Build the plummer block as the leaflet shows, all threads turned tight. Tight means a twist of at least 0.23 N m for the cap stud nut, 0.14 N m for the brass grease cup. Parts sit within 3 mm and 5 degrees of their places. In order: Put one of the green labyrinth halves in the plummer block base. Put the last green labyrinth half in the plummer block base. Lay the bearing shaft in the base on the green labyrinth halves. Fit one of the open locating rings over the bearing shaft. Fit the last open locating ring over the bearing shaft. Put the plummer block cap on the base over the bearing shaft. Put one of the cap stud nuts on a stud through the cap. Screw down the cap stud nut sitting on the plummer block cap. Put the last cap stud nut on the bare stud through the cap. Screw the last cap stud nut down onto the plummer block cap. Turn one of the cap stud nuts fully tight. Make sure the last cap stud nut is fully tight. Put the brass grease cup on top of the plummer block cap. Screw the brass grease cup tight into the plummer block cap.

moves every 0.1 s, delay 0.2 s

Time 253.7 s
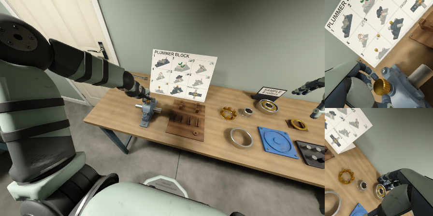C552 R610567309500600499525501597081t513490603i518589604m503590605r489590602e613534224 L476621360500600499490499400021t514484591i513437592m506463557r492466551e440522301 E514552

L499500499500439501500t500498500i500499500
L499500498500451500500t500500499i500503499
L499500498501475500500t501492497i502511496m500500498r500499498
L498500499500493500500t502485493i504518491m500500497r500500497
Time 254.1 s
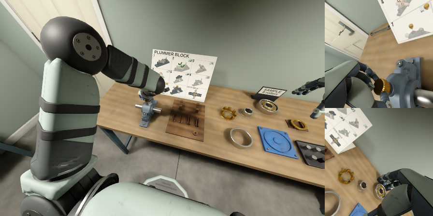C552 R610567309500600499525501597081t513490603i518589604m503590605r489590602e613534224 L476621360500600499567500426014t514479590i514441591m506463562r492467555e464526303 E514552

Lt502483493i504519490
Lt502482493m500500497r500500498
Lt502484494i500517492m500500497r500500498
L498500499500513500500t501486495i503516493r500500498
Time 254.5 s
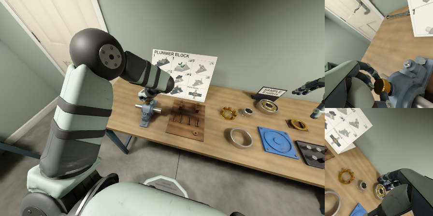C552 R610566308500600499525501597081t513490603i518589604m503590605r489590602e613534224 L476621360500600500582500443013t514478590i517443591m506463559r492466553e469529304 E514552

L498500499500535500500t501488495i503515493m500500497r500500498e473486496
L498500500500551499500t501489496i503513494r500500498
L498500500500558499500t500490496i502512494m500500498r500500498
L499500500501558499500t500491497i502511496m500500498r500499498
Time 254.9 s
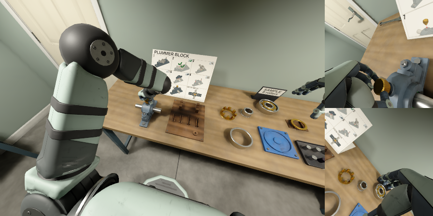C552 R610567308499600499525501597081t513490603i518589604m503590605r489590602e612534224 L476621360500600499568500426013t515478590i514443592m506463556r492466551e463526304 E514552

L500499500501556499500t500492497i501510496
L500499499500555499500t500493497i502509496m500499498r500499499e447504496
L500499499500555499500t500494498r500499499
L500498500501556499500t500495498i501508497
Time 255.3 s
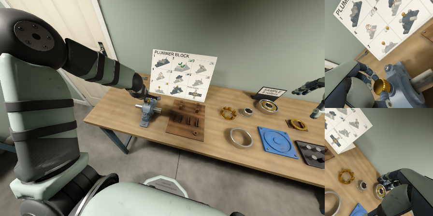C552 R610567309500600499524501597081t513490603i518589604m503590605r489590602e613534224 L476621360500600499492499400013t514478590i514443592m506463554r492465548e440522301 E514552

L501498499501557499500r500499499
L501498499501558499500i501507497
L501498500501558499500
L500498499501549499500t500497499i501504498
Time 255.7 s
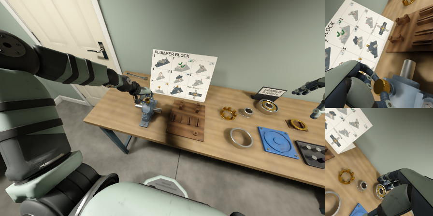C552 R610567308500600499525501597081t513490603i518589604m503590605r489590602e613534224 L476621360500600499423499436014t514479590i514443592m506462553r492464547e425528302 E514552

L500498499501527500500t500499500i500501500
L500498499500500500500t500501500i500499500
L499498498500471500500t499501500
L499499498500451500500t499501500i500499500
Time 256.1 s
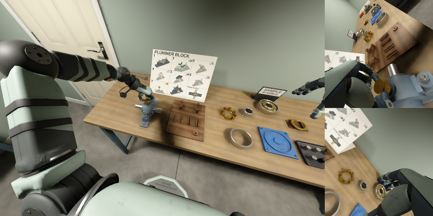C552 R610567308500600499525501597081t513490603i518589604m503590605r489590602e613534223 L476622360500600500400500496014t515479591i514443592m506462553r492464547e426534308 E514552

L499499498500443501500t500501500i500499500
L499500498500442501500t499504500i499496499
L499500499500444501500
L499500499500445501500t499502499i499497499
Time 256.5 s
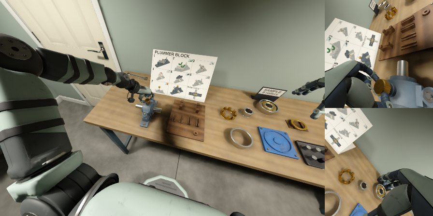C552 R610566308500600499525501597081t513490603i518589604m503590605r489590602e614534224 L476621361500600499419500441016t514480591i514441592m506462553r492464547e425528302 E514552

L499500499500446500500i500499500m500501503r500501503
L499500498500445500500t500497500i500502500m499501510r500502509e559496502
L499500498500444501500t501495500i501505500r500502508
L499500499500442501500
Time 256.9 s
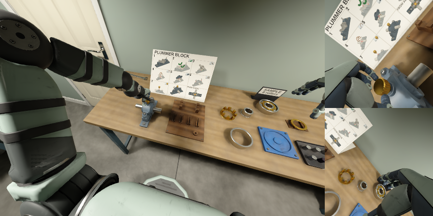C552 R610567309500600499525501597081t513490603i518589604m503590605r489590602e613534224 L476621360500600499485499401021t513483590i514437591m506462553r492464547e441521300 E514552

L500500499500442501500i501505500m500500502
L500500499500447500500t500501500i499500500
L499500498501468500500t501495498i501507497m500500499r500500499
L498500498500492500500t501487495i502515493m500500497r500500497
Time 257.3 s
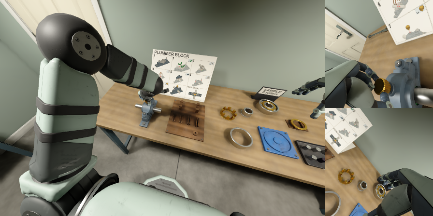C552 R610567309500600499525501597081t513490603i518589604m503590605r489590602e613534224 L476621360500600499554500416015t514479590i514441591m505463562r492466555e464524302 E514552

L498500498500512500500t502482492i504519490
L498499499500524500500m500500497
L498499499500530500500t502481492i504520490m500500497r500500498
L498499499500531499500r500500498
